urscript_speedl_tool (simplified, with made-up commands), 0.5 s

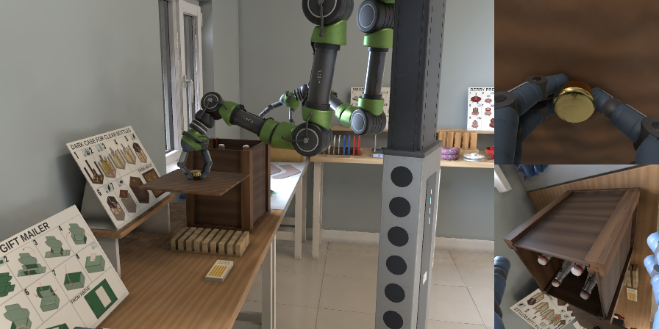R 122 259 2049, -57 82 -8, 77 50 -39, 126, tips 0 -75 145, 12 74 146, -12 74 146. L -172 358 1484, 0 100 0, -90 0 -44, 18, tips 0 19 144, 12 -16 145, -12 -16 145. Base. Camera 1414, 0 21 98, 100 1 0

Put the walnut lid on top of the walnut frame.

right: speedl(in_tool([0.000, 0.000, 0.000, 0.00, 0.00, 0.00]), a=5)
right: rq_move(0)
right: set_thumb([0.000, 0.000, 0.000])
right: set_index([0.000, 0.000, 0.000])
right: set_middle([0.000, 0.000, 0.000])
left: speedl(in_tool([-0.174, -0.118, -0.106, 0.02, -0.01, 0.02]), a=5)
left: rq_move(249)
left: set_thumb([0.000, 0.000, 0.000])
left: set_index([0.000, 0.000, 0.000])
left: set_middle([0.000, 0.000, 0.000])
set_base([0.000, 0.000, 0.000])
